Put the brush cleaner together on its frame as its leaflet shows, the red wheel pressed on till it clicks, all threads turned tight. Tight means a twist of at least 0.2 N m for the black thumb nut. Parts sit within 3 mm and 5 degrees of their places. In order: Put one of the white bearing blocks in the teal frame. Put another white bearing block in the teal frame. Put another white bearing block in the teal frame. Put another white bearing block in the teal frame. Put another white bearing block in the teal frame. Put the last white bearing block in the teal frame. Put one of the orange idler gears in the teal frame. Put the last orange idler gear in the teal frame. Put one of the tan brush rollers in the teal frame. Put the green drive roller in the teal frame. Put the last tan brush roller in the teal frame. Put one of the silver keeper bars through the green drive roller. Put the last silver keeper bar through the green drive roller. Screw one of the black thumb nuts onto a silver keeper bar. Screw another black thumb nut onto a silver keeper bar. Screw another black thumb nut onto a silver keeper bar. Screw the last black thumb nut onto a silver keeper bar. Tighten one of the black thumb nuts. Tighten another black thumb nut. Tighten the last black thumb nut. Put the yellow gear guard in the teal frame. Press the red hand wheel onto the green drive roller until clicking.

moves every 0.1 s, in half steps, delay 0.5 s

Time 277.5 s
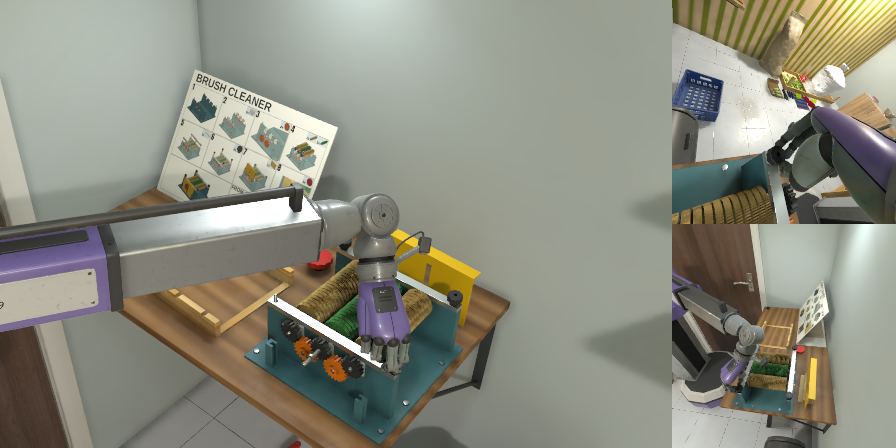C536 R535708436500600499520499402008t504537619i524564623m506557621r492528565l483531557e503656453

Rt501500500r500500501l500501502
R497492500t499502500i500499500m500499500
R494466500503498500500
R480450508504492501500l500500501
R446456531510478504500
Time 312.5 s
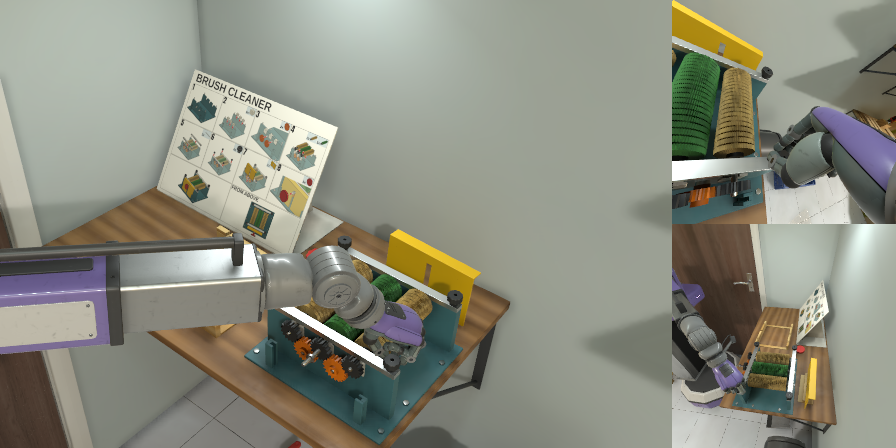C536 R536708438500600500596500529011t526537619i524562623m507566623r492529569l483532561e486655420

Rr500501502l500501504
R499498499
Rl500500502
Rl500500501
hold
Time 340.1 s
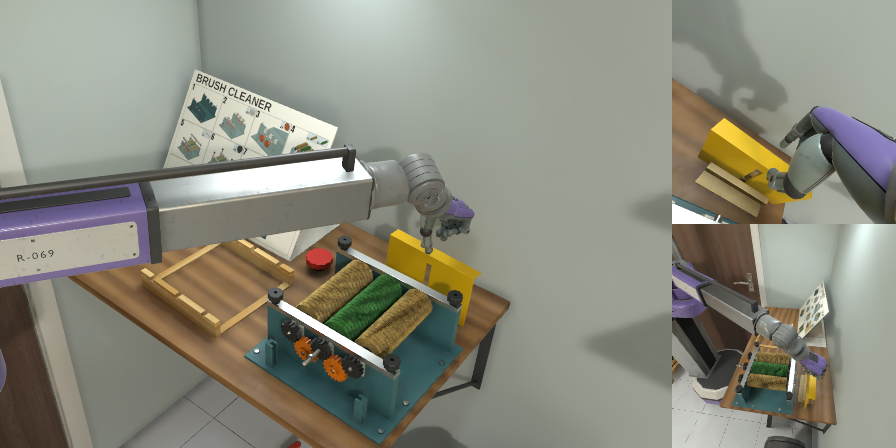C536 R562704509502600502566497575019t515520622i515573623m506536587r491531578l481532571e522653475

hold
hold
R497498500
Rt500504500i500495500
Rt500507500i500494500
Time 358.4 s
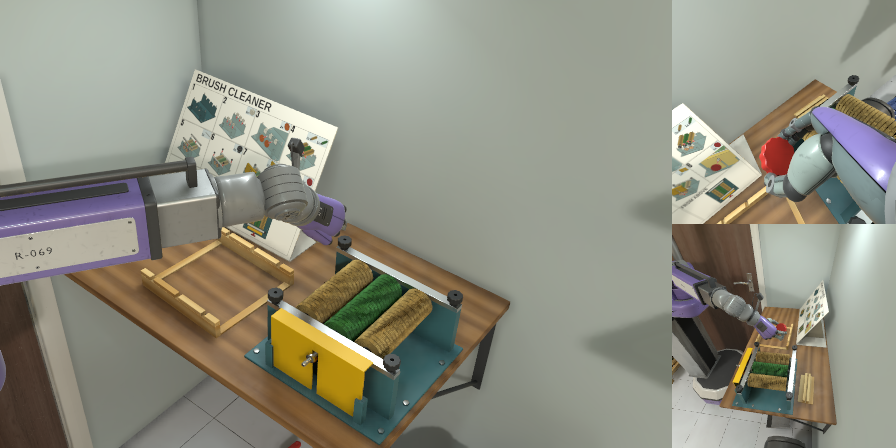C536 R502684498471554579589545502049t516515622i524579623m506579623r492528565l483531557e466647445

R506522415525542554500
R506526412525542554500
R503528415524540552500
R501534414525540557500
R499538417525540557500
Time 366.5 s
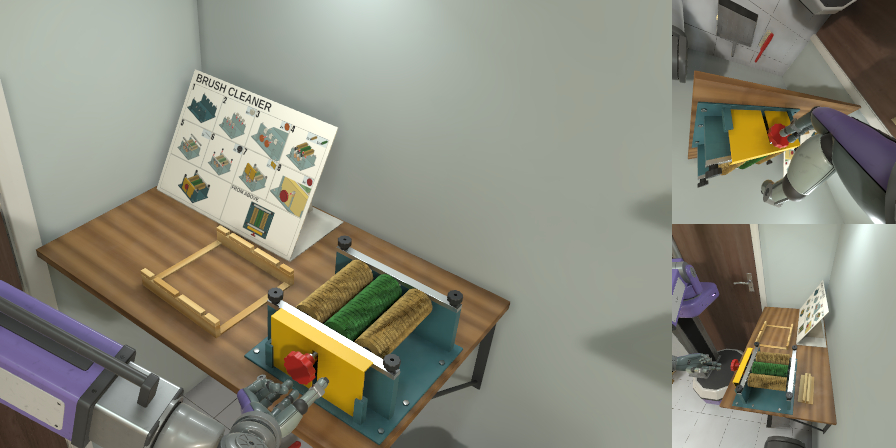C536 R502705418562500578445570544068t515506622i524589623m506589623r491531578l482532570e461676377

done
